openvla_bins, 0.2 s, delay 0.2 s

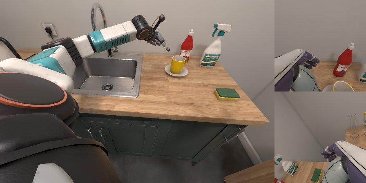R 362 -51 206, -8 -32 95, 98 12 13, 93, tips 15 -10 122, 21 103 119, 4 105 123, -13 105 119, -28 101 98. L 159 -268 650, 74 44 50, 7 69 -72, 93, tips 15 10 122, 21 -104 119, 4 -105 123, -13 -106 119, -28 -101 99. Camera 436, 0 -72 -69

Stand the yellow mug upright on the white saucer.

128 128 128 128 128 128 255 128 128 128 128 128 128 128 128 128 128 128 128 128 128 128 128 127 127 128 128 128 255 128 128 128 128 128 128 128 128 128 128 128 128 128 128 128
